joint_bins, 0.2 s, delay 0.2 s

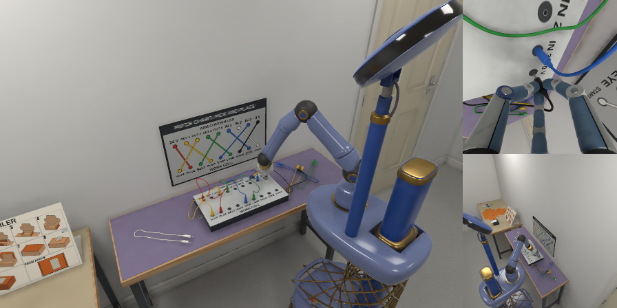R joints -21 40 9 114 -77 41 127, 535 99 90, 43 -40 -81, 71 -41 58, 8, tips 0 -9 145, 14 6 147, -11 4 147. Torso joints 593. Base. Camera -480 987 1157, 69 -45 -57, -58 -81 -6

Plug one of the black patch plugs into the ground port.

127 129 127 128 126 127 130 0 128 128 128 128 128 128 128 128 128 128 128 128 128
